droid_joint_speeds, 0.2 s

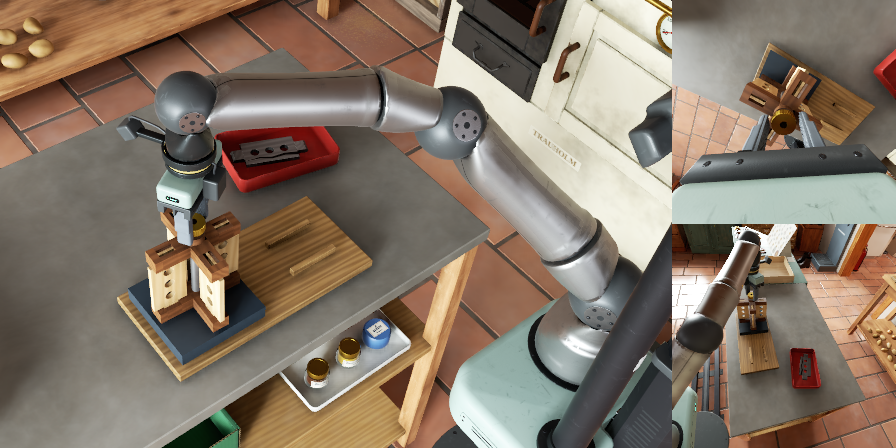R joints -28 47 57 50 -38 98 -146, 436 483 218, 0 -1 -100, 56 -83 0, 43. Torso joints 371. Base. Camera -283 911 1183, 47 -46 -75, -62 -78 9

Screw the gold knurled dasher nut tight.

[0.05, -0.01, 0.04, 0.04, 0.01, -0.04, -0.21, 0.61, 0.000, 0.000, 0.000, 0.00]
